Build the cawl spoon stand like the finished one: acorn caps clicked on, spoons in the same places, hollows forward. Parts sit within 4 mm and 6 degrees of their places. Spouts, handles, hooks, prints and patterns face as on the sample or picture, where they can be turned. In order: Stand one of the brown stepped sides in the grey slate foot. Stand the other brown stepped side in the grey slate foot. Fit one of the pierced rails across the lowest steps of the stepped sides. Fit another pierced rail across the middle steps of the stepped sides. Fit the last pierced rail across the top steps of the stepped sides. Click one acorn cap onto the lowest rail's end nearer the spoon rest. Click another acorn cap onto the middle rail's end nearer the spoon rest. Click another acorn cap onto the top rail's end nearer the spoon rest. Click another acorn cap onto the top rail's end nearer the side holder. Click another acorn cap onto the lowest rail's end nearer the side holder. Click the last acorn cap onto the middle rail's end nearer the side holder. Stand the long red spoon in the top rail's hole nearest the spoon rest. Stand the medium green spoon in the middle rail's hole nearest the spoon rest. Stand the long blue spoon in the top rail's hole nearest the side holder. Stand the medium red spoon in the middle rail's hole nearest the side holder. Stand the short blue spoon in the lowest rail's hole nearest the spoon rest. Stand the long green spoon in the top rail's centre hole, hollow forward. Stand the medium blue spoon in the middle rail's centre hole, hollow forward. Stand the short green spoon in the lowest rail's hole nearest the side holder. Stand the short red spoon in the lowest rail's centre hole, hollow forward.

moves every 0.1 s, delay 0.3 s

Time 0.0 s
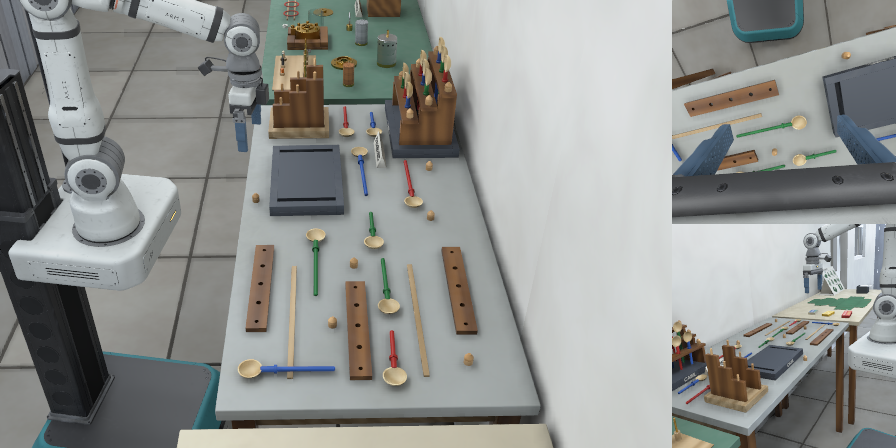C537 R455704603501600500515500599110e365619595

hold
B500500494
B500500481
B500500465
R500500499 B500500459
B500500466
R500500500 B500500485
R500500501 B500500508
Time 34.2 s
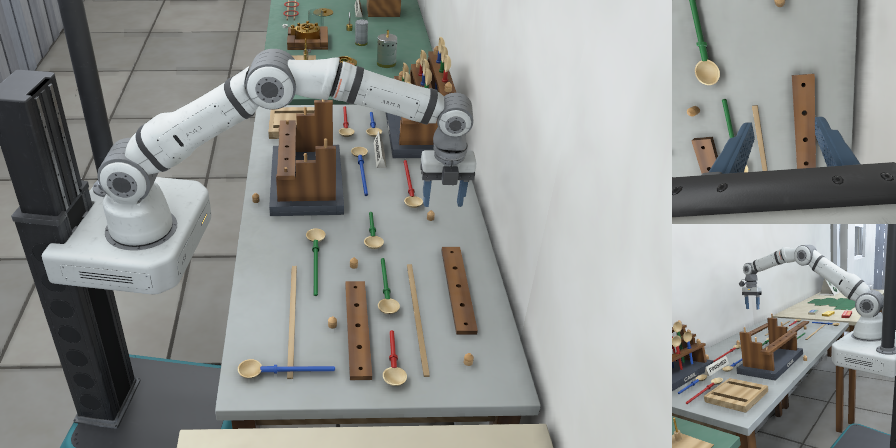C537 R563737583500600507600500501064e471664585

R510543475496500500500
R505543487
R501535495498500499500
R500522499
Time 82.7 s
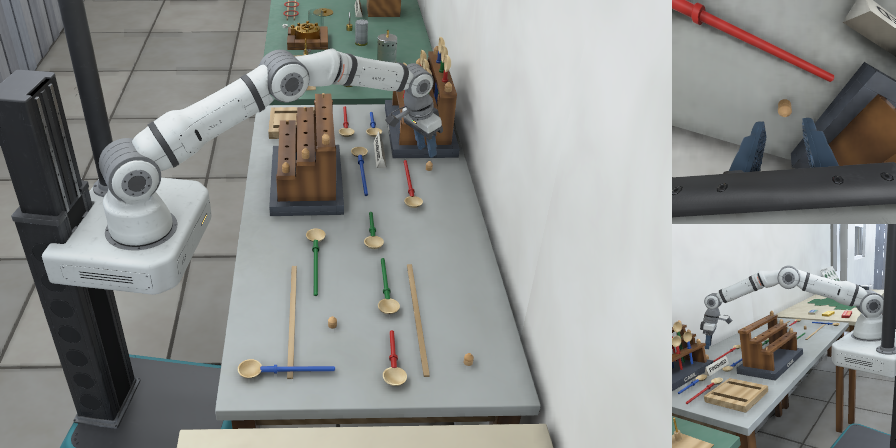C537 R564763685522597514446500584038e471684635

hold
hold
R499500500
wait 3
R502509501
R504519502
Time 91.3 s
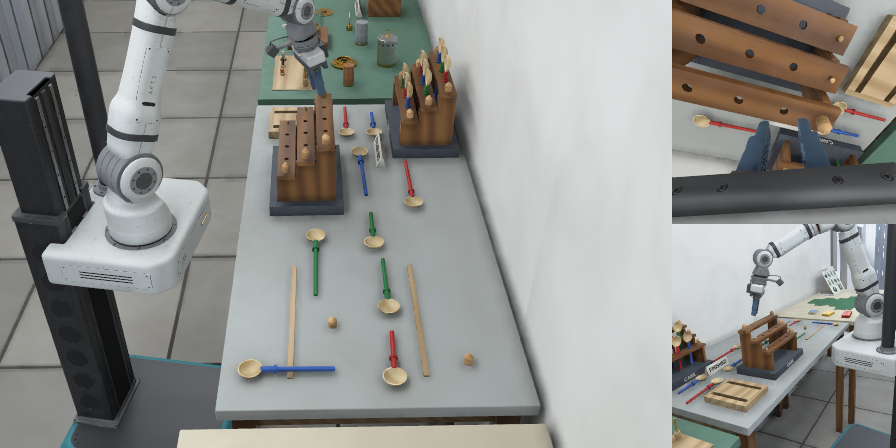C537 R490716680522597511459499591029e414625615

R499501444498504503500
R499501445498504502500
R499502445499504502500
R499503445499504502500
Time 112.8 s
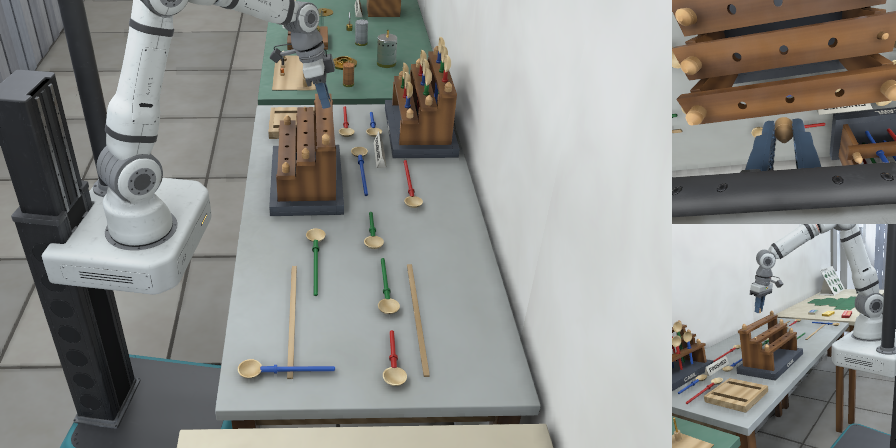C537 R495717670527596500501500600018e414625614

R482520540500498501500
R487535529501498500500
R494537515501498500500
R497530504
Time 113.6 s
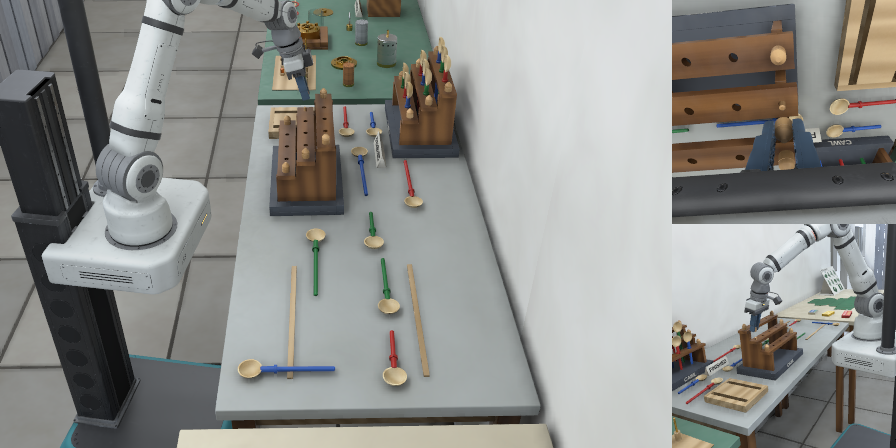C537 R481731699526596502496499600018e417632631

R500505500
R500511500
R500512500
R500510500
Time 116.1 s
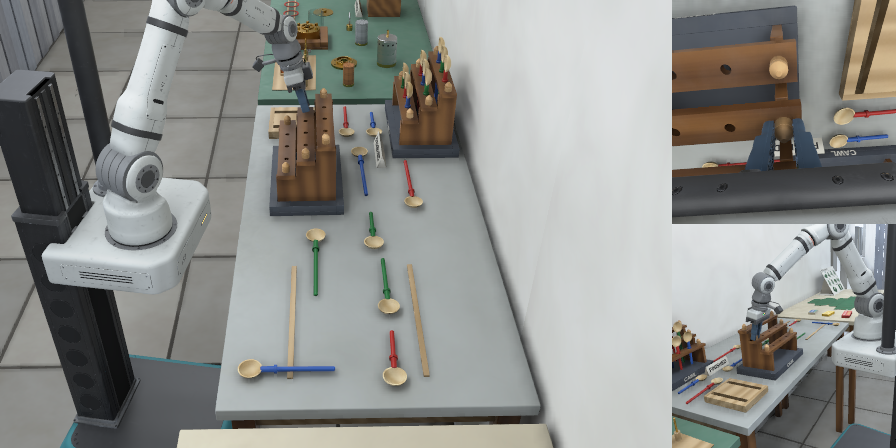C537 R481738699526596502496499600022e418633633

R497475499500502501500
R497464497502508503500
R501460493503513506500
R512468484503516507500
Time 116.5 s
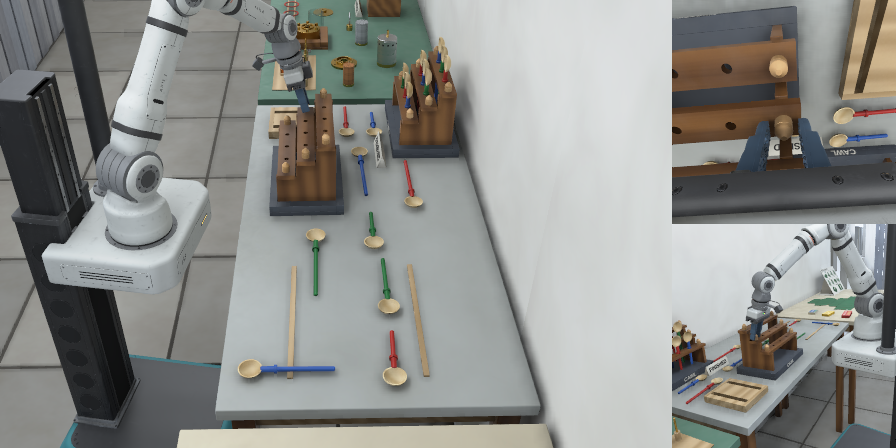C537 R481736699526597502496499600029e418633633

R524480477504517507500
R532494473504518507500
R535503472504517507500
R535508472504517507500
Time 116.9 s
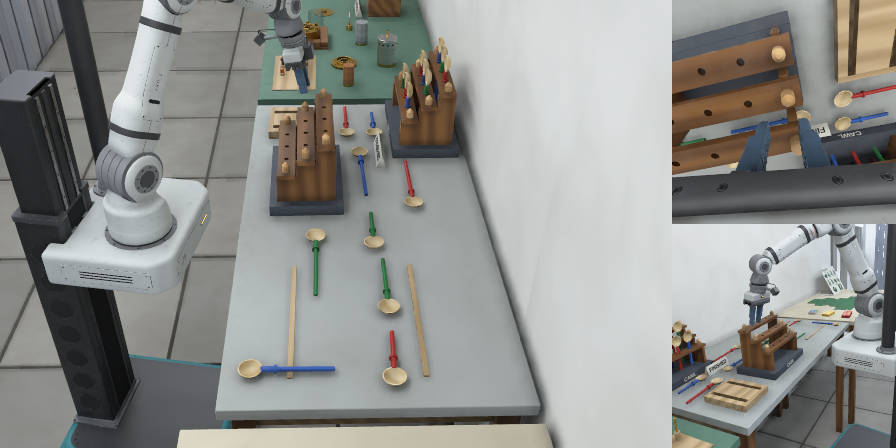C537 R483720694518598502516495599029e417630626

R535508472505517507500
R535508472505517507500
R536508472505517506500
R536508472505517506500
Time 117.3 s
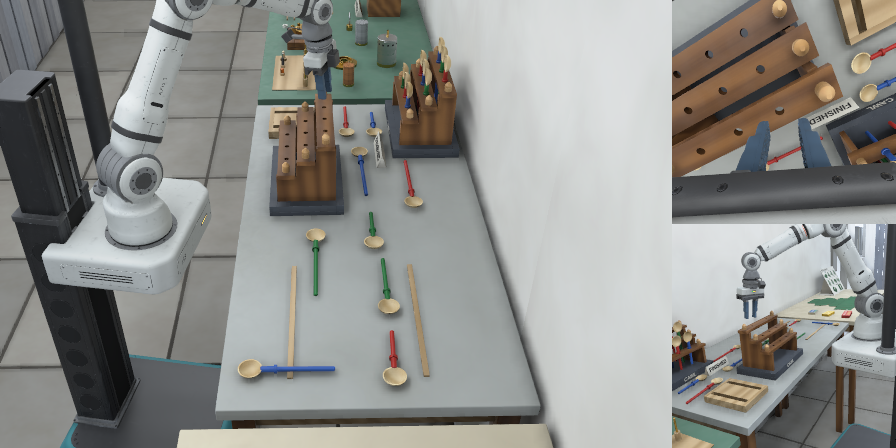C537 R496721684510599505538492592029e424631623

R535508472506516506500
R536507473506516506500
R536507473506517506500
R537508473506517506500
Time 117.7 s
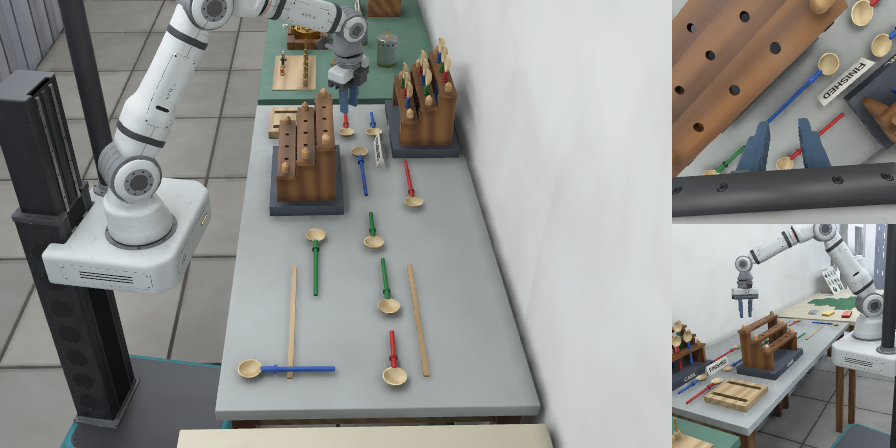C537 R512724671501599511561491579029e435636620

R537509472506517506500
R536511473507516505500
R535515475507516505500
R533522477507517505500
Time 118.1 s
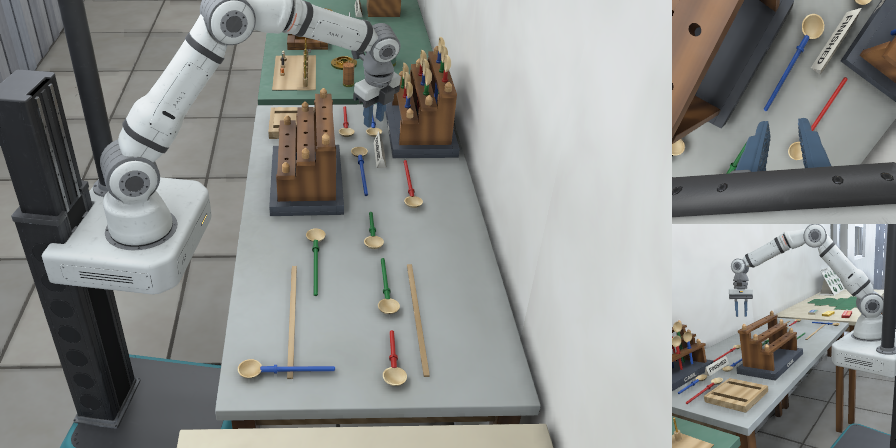C537 R527727659496598521579491560029e447642615

R531529481508517505500
R526535486508516505500
R520540490508516505500
R513545496508516504500
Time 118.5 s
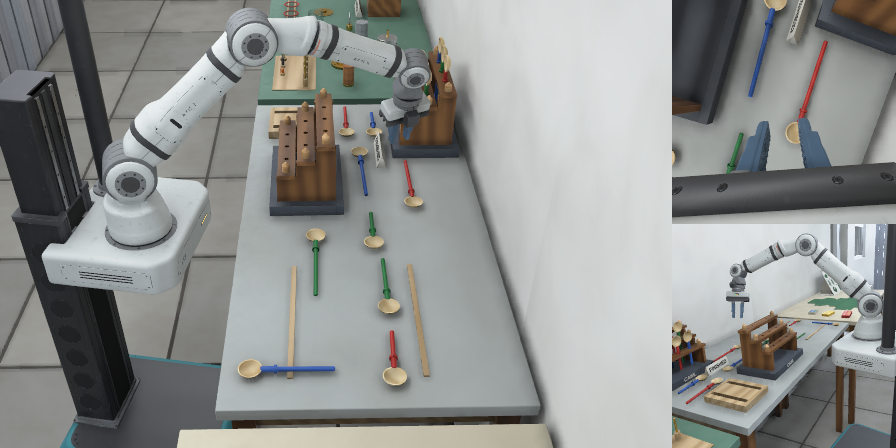C537 R544736647494594533593493535029e462654607

R508545500508515504500
R503538502506511503500
R501528502503507501500
R500514502
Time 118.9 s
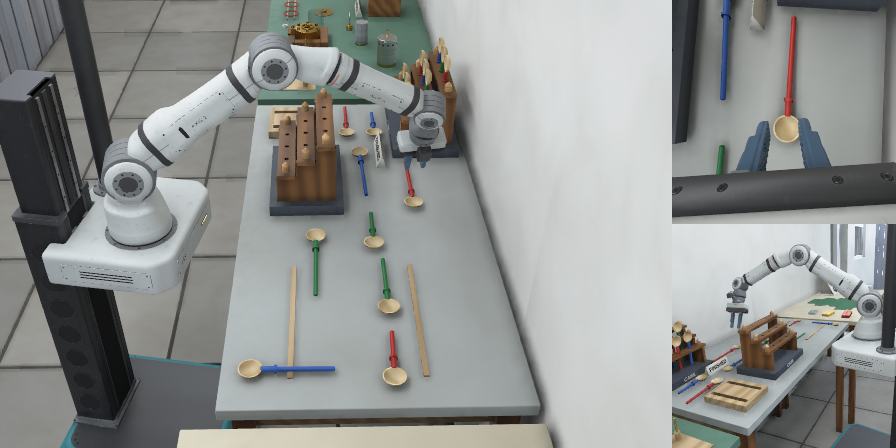C537 R552751644496589544599497514029e469662604

R499504501
hold
hold
R500508505
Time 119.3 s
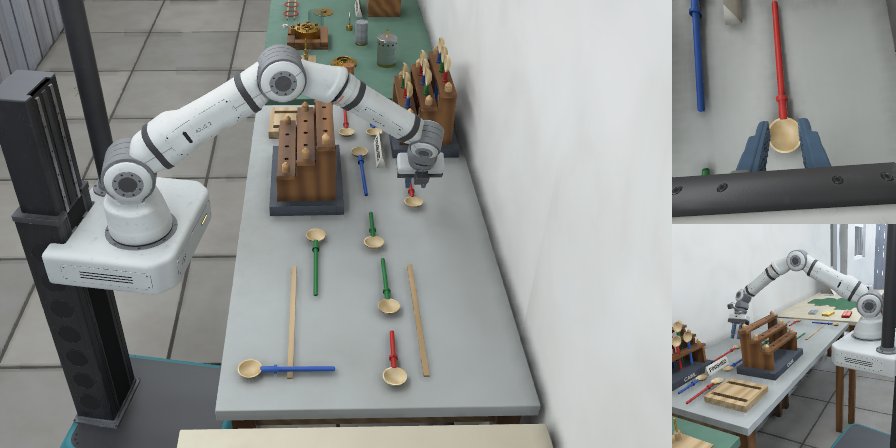C537 R553764645499587550600499503029e473667604

R500518511
R499524514
R499523514
R499520512
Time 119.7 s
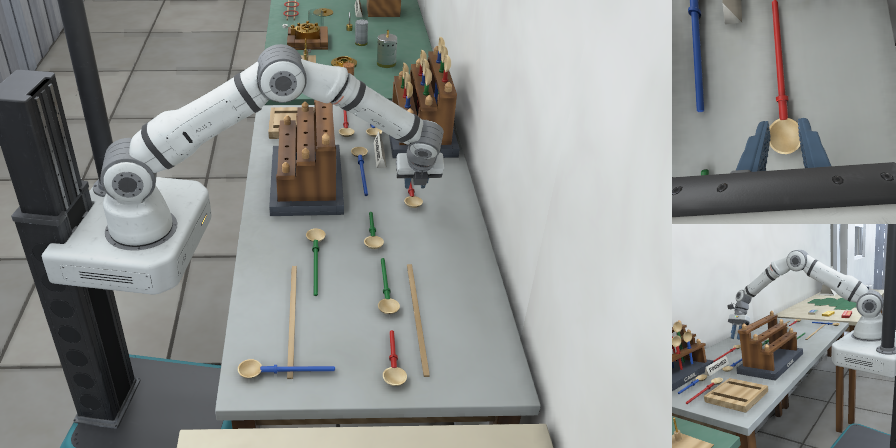C537 R552766646499587550600499503029e474669605

R500515509
R500508504
hold
hold
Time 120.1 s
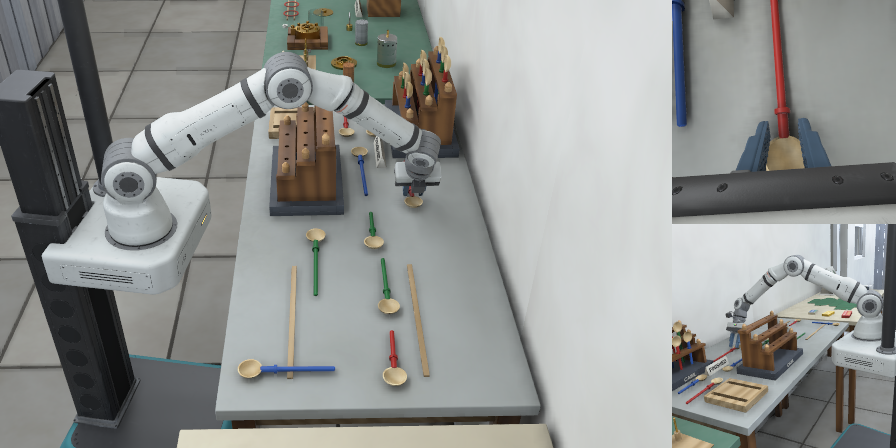C537 R552775651499587550600499503029e476674608

R500499500500500500471
hold
hold
hold
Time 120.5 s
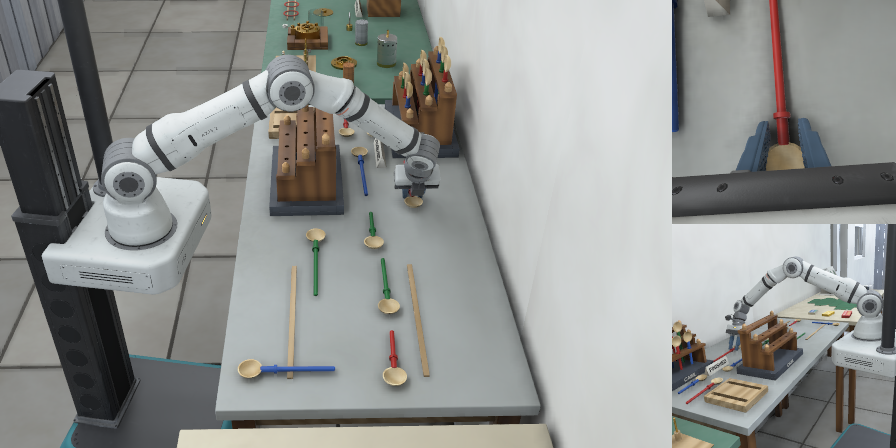C537 R552777652499587550600499503029e476675608

hold
hold
R499498500
R499488500499499500500
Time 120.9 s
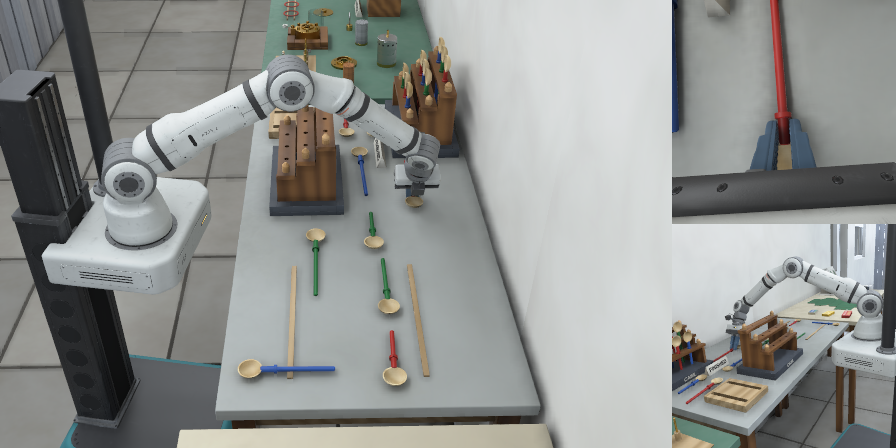C537 R552777652499587550600499503011e476675608

R500475500497497499500
R500463499493493497500
R499457497489489495500
R499454496487487494500
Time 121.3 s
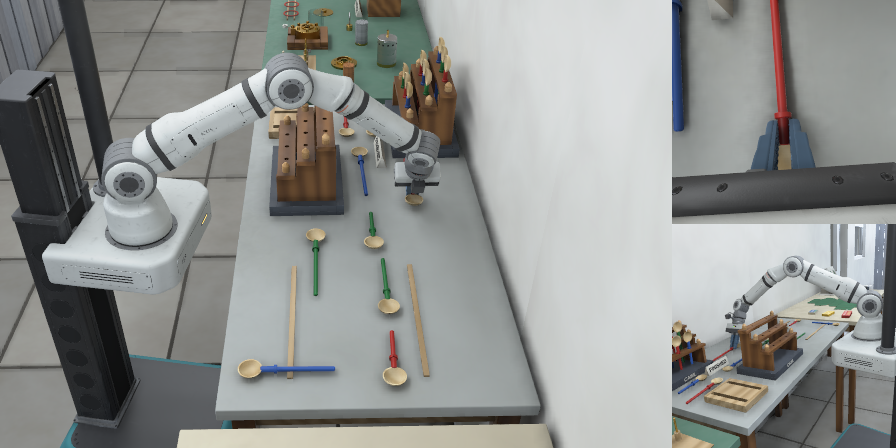C537 R552774652499587549600499504011e476674608

R499453496486487494500
R499453497487487493500
R499453497487487492500
R497453497487487492500
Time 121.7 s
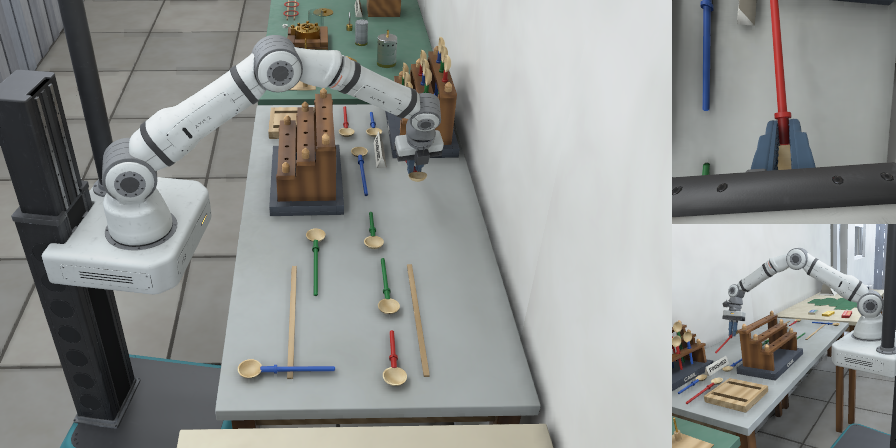C537 R552753651499595531597493523011e468663611

R497453498488488492500
R497453498488488492500
R496453498488487491500
R495453498489487490500
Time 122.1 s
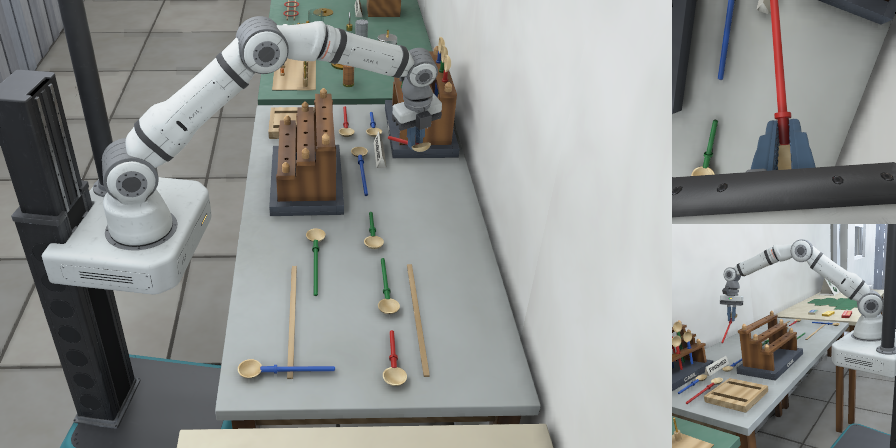C537 R551735650506599516591488540011e462656614

R494453498489488490500
R492453499489488490500
R490454500490487490500
R487454500490487490500
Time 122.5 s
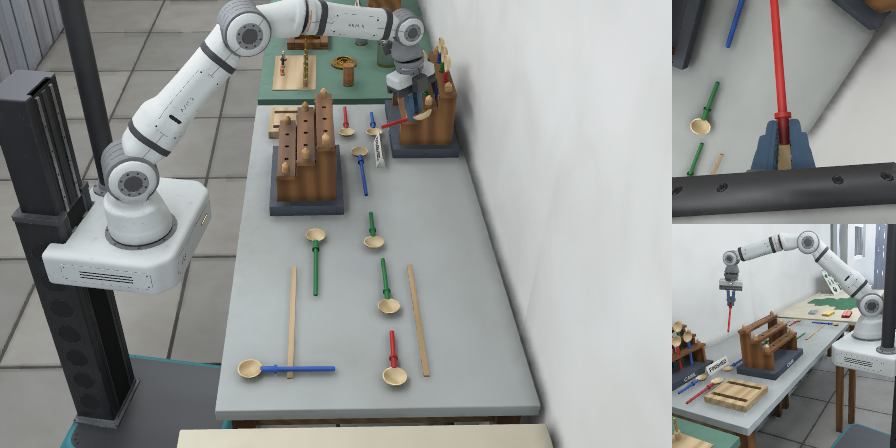C537 R549714649518598501580485558011e453647616

R485454499490487489500
R482457501491487489500
R478459501491487489500
R472464501491487488500
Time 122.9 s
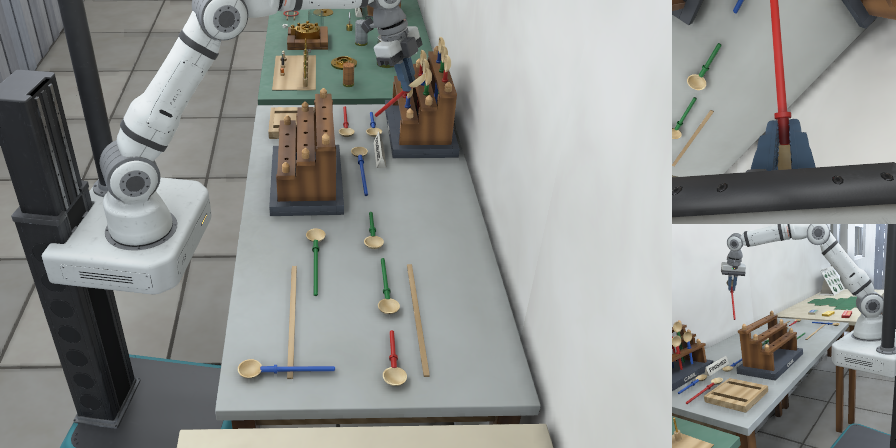C537 R544692649536593490562484577011e438636615

R466470503492487488500
R461479503493487488500
R458486504493487489500
R456491504493487489500
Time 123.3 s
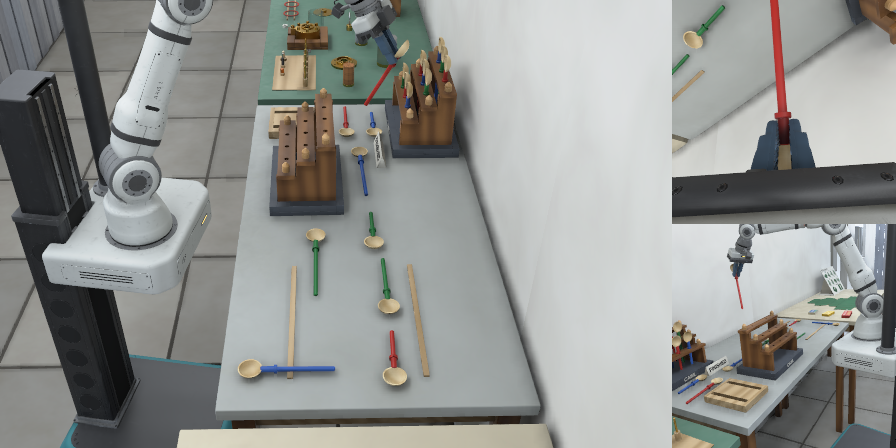C537 R534678649552585487546485588011e425629612

R455493504493487488500
R455495504493487488500
R457498505494486488500
R464510505494486488500
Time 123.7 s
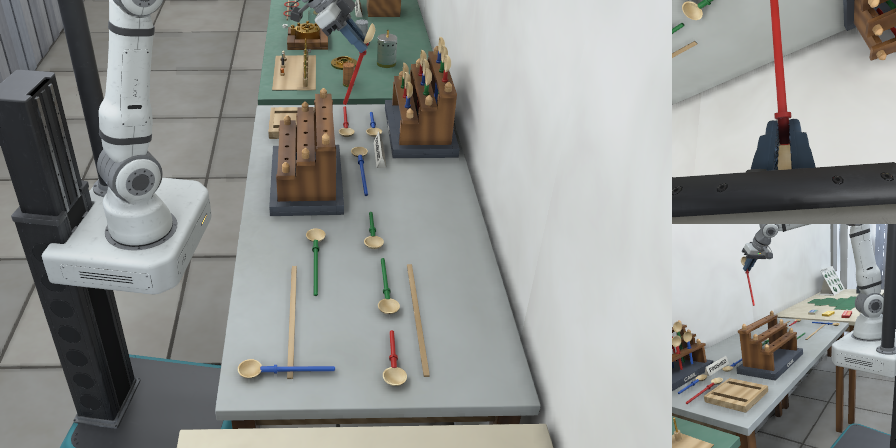C537 R516672651568573491525489596011e404621603

R472523504494487489500
R484528503496490492500
R494525502497494495500
R500515500499497497500
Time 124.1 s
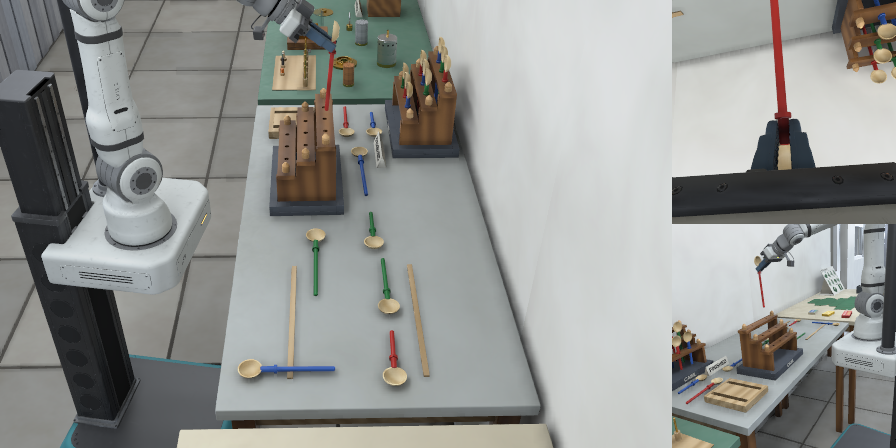C537 R499674653582558499504496600011e387619591

R501505500
R500500499500500500500
hold
hold
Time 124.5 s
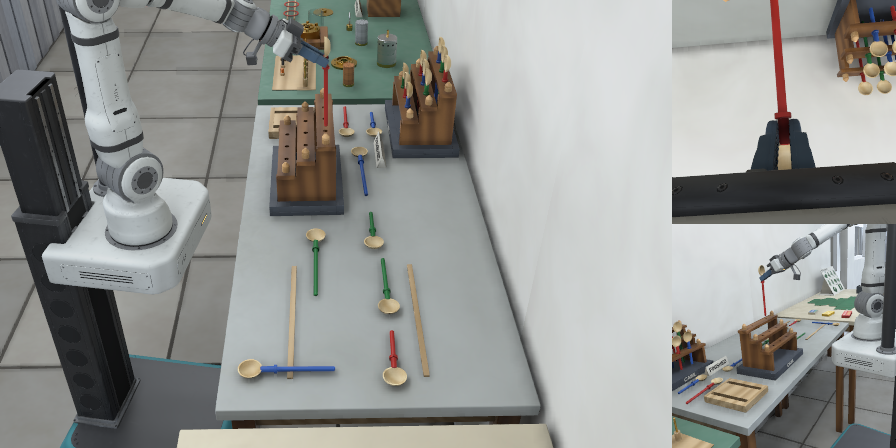C537 R496683654585552505495499600011e385619589

R499504500500499500500
R498509500500498500500
R498511500
R499513500500499500500
R500522500
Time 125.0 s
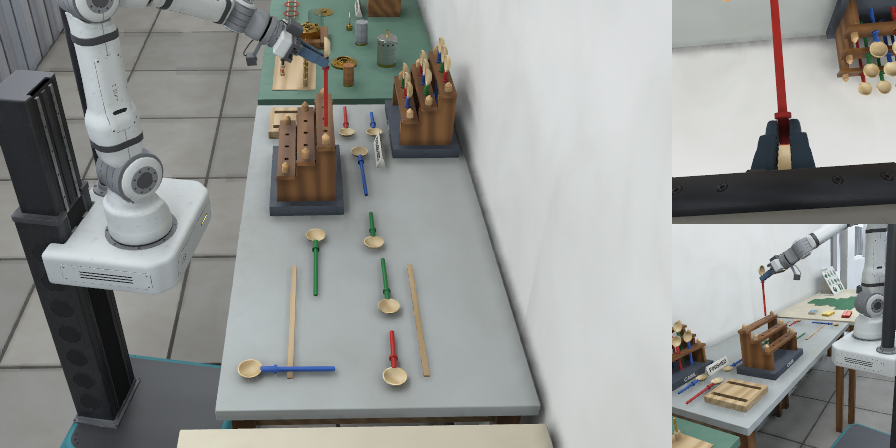C537 R496684654585552505495499600011e385619589

R501532500
R501540500
R500543500
R499544500
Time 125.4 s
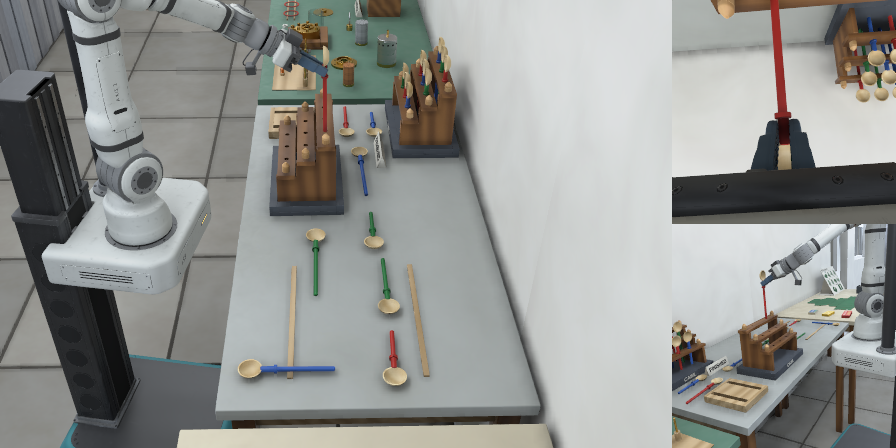C537 R495690654585552506493499600011e386619590

R500544500
R500541500
R500537500
R499526500
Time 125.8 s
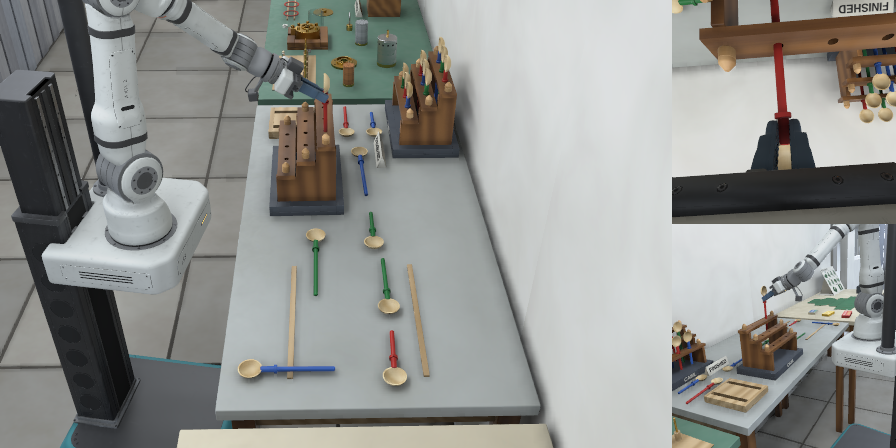C537 R496708654585552506493499600011e394620598

R500514501
R500505500
hold
hold
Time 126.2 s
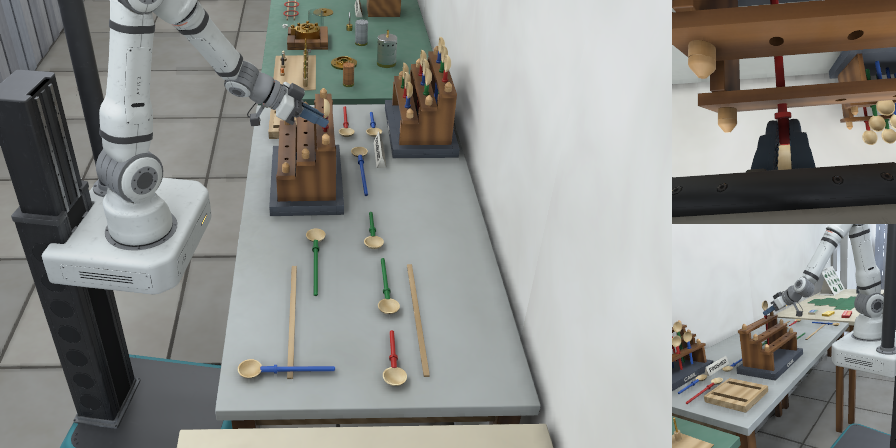C537 R496724654585552506493499600011e404622609

hold
R500500500500500500512
hold
hold
hold
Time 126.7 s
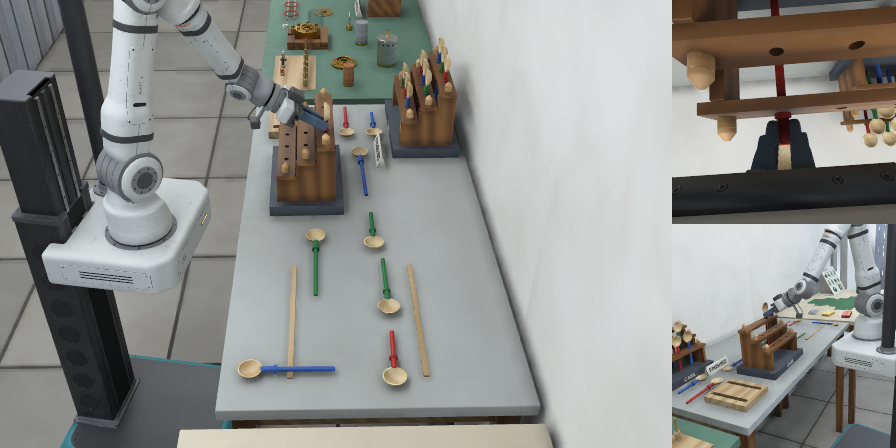C537 R496725654585552506493499600011e405622609

R494496499
R484490498
R478479495
R480467491
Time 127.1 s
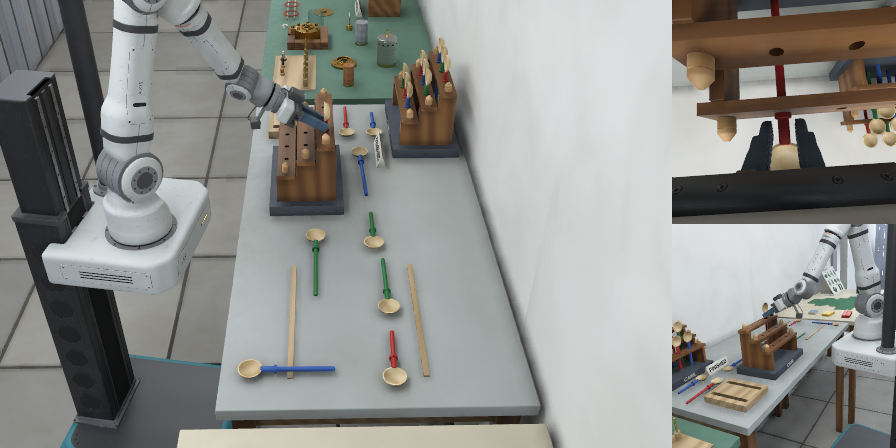C537 R496725654585552506493499600023e405622609

R491464481
R506468469
R516479462500503503507
R517493461500509507500
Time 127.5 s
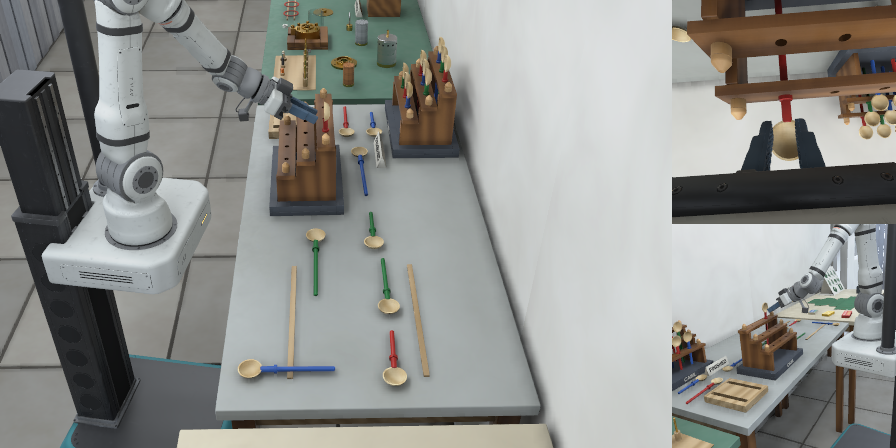C537 R488717652585552506493499600023e395620600

R516503462500513511500
R515508463500514512500
R514510463501515512500
R513512464501515512500
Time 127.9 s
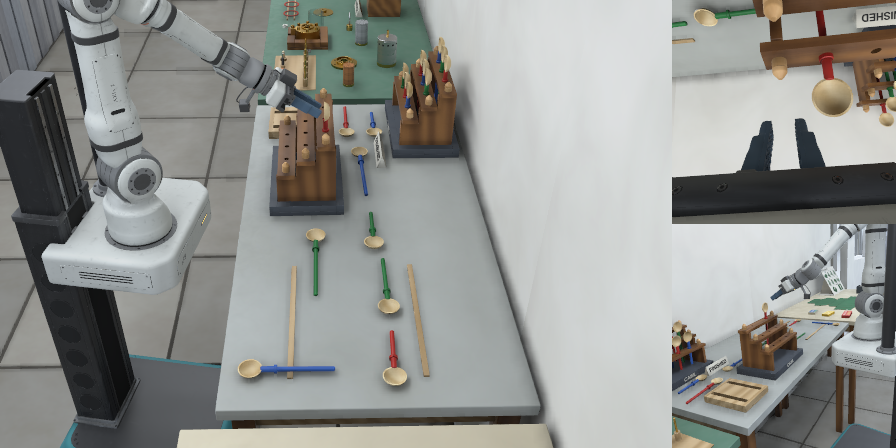C537 R492707637583556502499499600026e385619590

R512514465502514512500
R512514466503514512500
R512514466503515512500
R512514466504515512500
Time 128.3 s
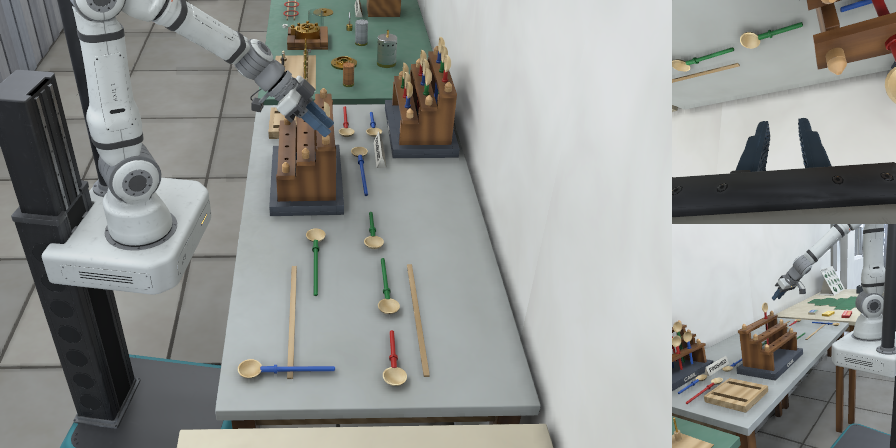C537 R499711621570570487520499598030e389619592

R512514466505514511500
R512514466505514511500
R512513468506514511500
R512513468506514510500
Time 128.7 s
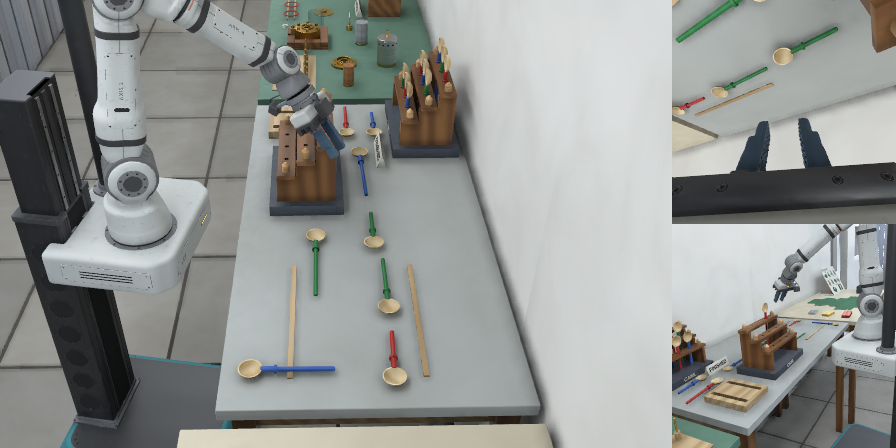C537 R505718605550583477543499590030e401620595

R512513468507514509500
R512513468507514509500
R513513468508514509500
R513513469508514509500
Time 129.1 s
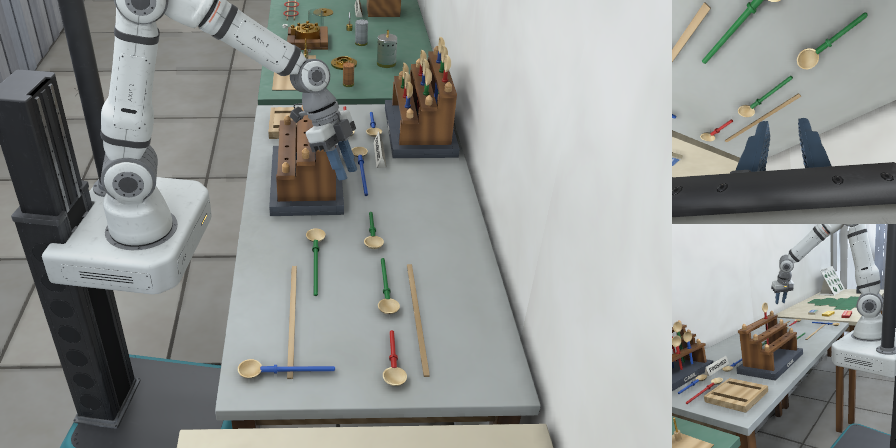C537 R510724590532592477560499580030e414623594

R512512469509514508500
R513512469509515508500
R513512469509515507500
R514513470510514506500
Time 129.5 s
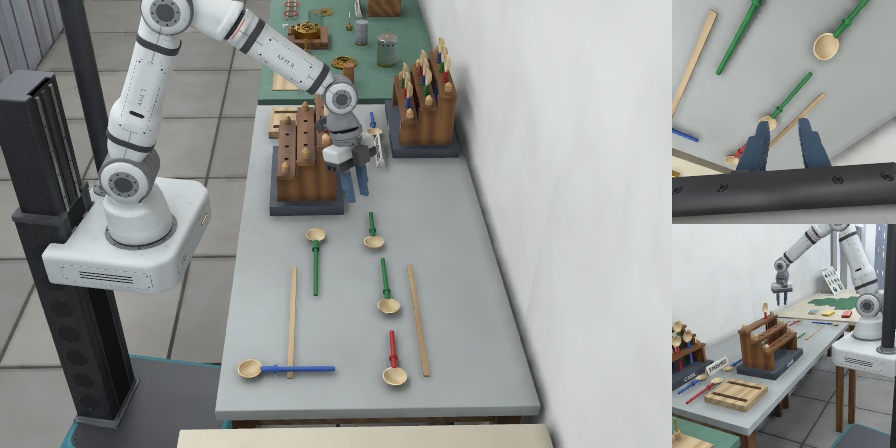C537 R516730577515598484576499565030e428627589

R514512470510514506500
R514512470510514505500
R514515471511514505500
R513518473511514504500
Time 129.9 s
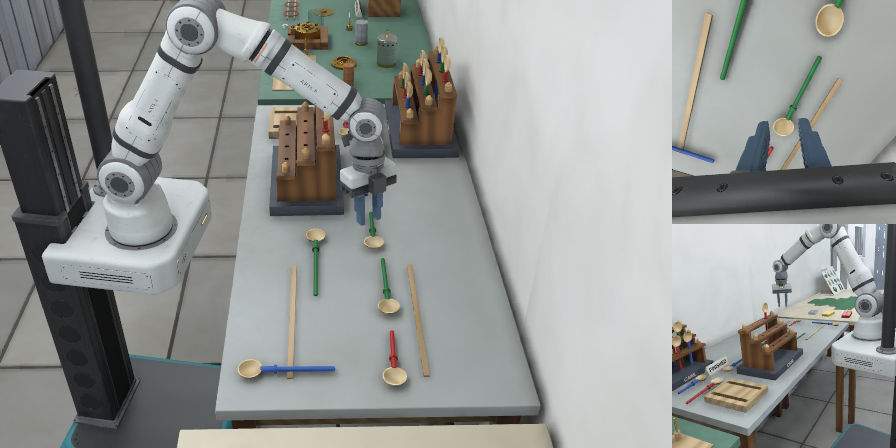C537 R521735565504600495587499550030e437633583

R513523477511514503500
R511527482512514503500
R508532488512514502500
R505535495512514502500
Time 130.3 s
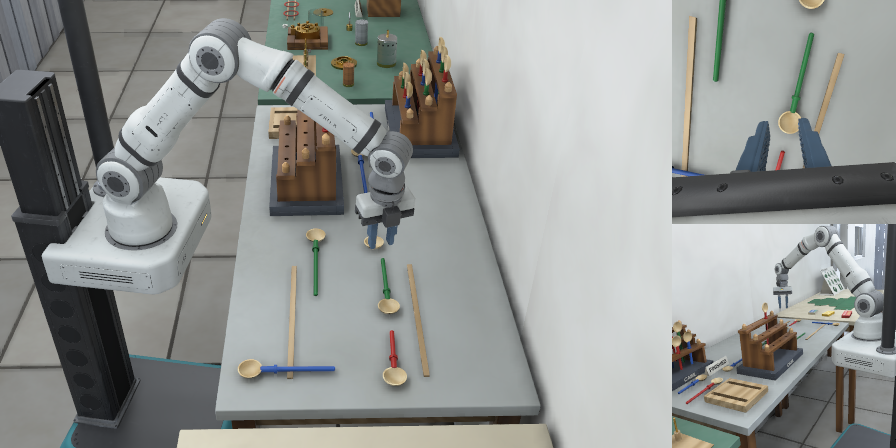C537 R527743551496599514596500528030e451645569

R503533501509511501500
R501527503506507500500
R500518503503504500500
R500508501
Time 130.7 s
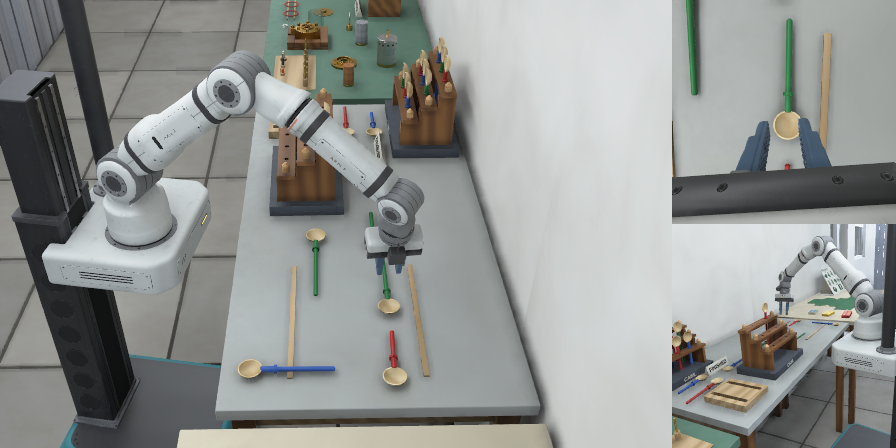C537 R530757547497595532600500508030e458656560

hold
hold
hold
hold
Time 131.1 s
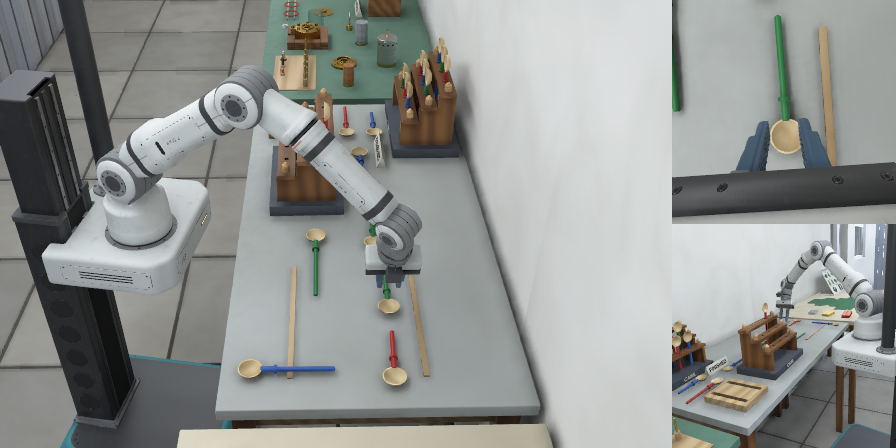C537 R531763548499593536600500503030e460658559

R500509503
R500519507
R500526510
R500526510500500499500
R500522508
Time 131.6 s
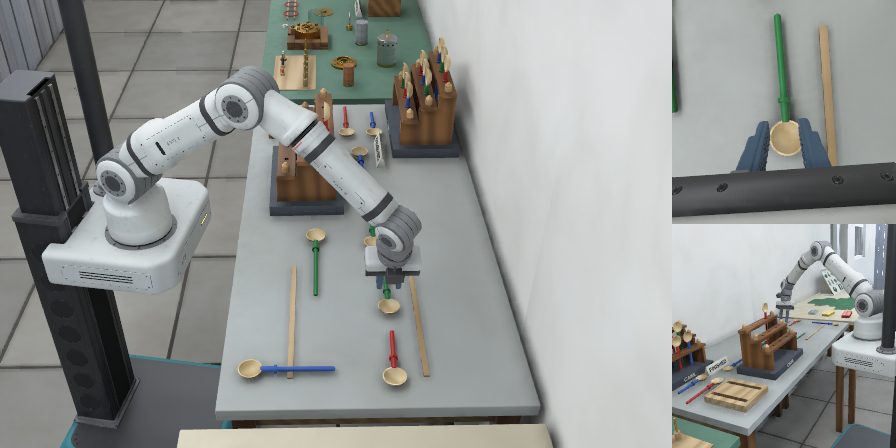C537 R531766549499593536600500503030e460658559

R500516506
R499509504
hold
hold
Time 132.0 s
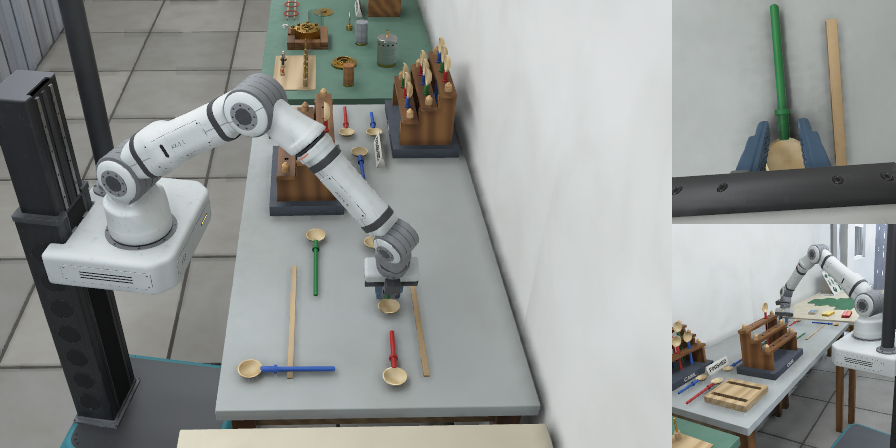C537 R531777553500593536600499503030e464663560

R500499499500500500470
hold
hold
hold
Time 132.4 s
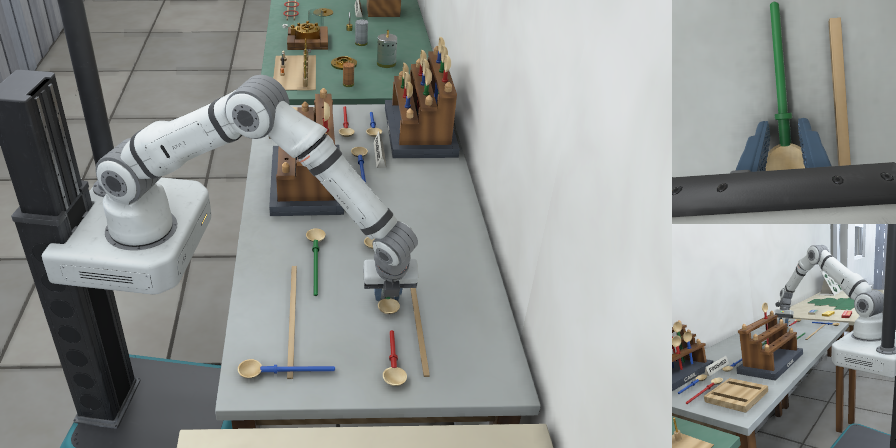C537 R531777553500593536600499503029e464663560

hold
hold
R500498500
R500489501500499499500
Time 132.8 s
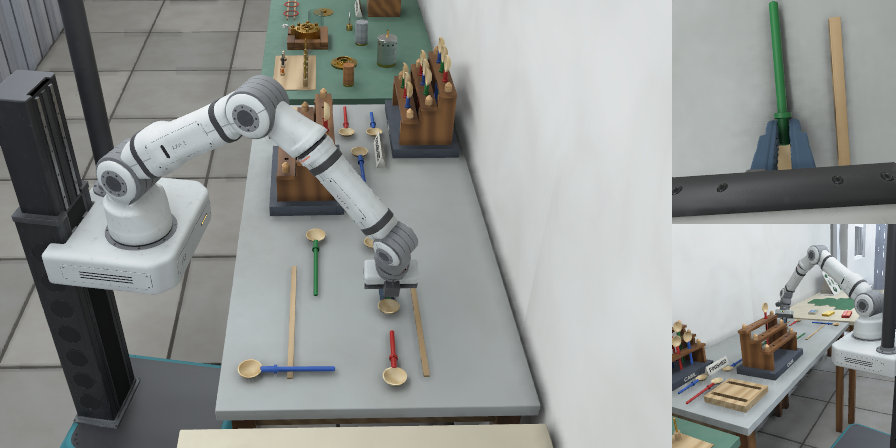C537 R531777553500593536600499503011e464663560

R500479502501496497500
R501474507502492493500
R502475512502488490500
R502478518502485489500
R502480522503485488500
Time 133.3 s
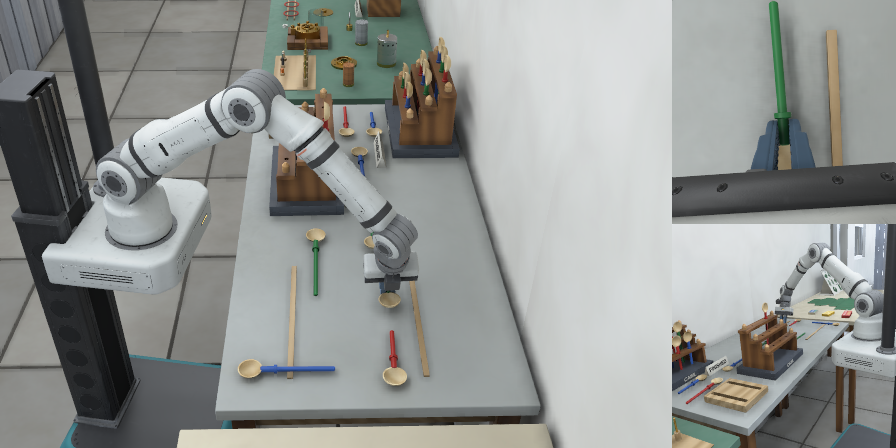C537 R531770554502593537599494509011e461659561

R503481524503485488500
R503480524502485487500
R502480524502486487500
R502480523502486487500
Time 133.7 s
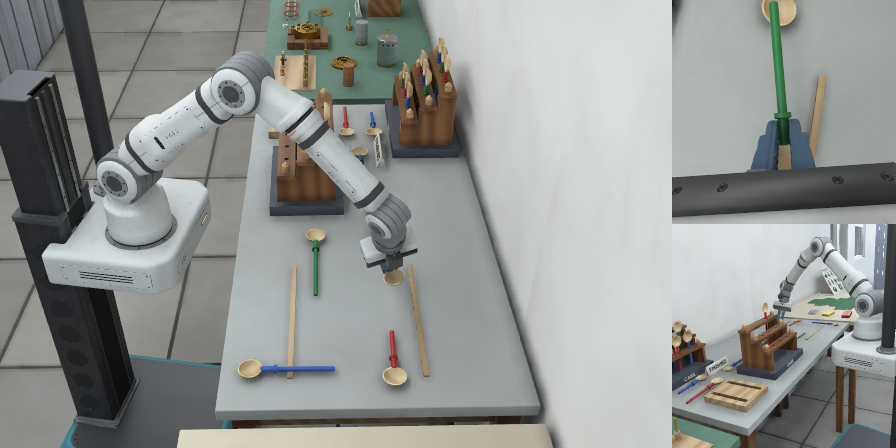C537 R532762561509591541594479527011e458653564

R502480523501486487500
R503480523501486487500
R502480524501486487500
R502480524501486487500
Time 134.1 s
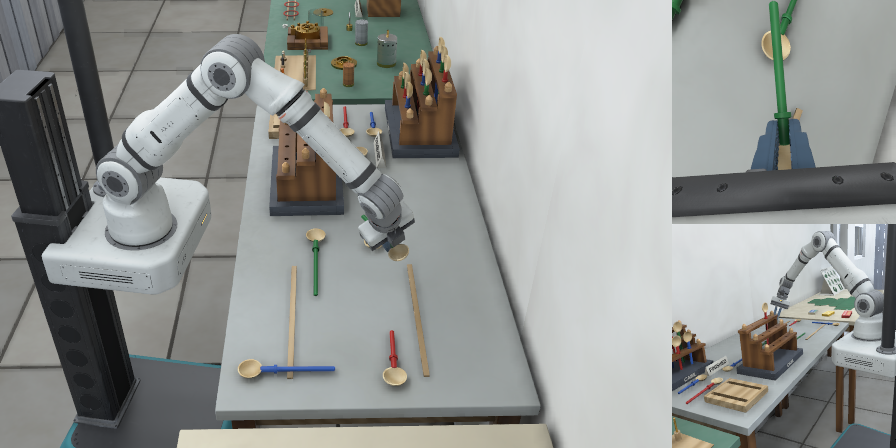C537 R533753573518587545578459548011e452646570

R502480524500487486500
R503479524500487486500
R502480524499487486500
R503480523499487486500
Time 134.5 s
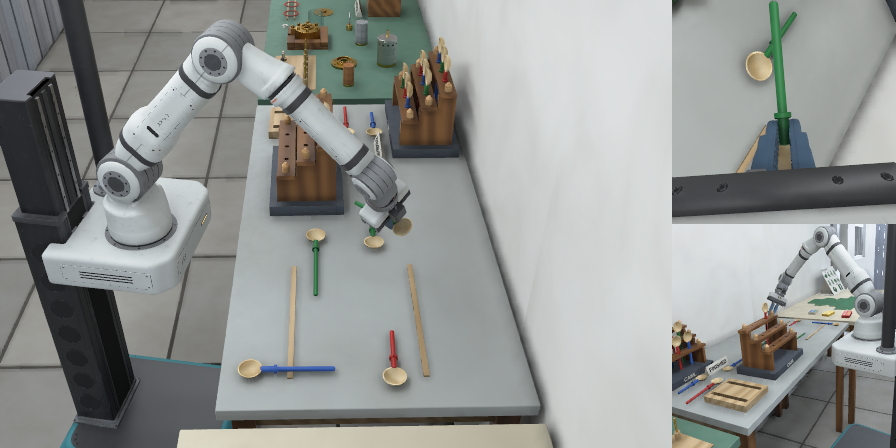C537 R534744583525583550557445562011e447640574

R502479524499487486500
R502479524499487485500
R502479524499488485500
R502479524499488485500
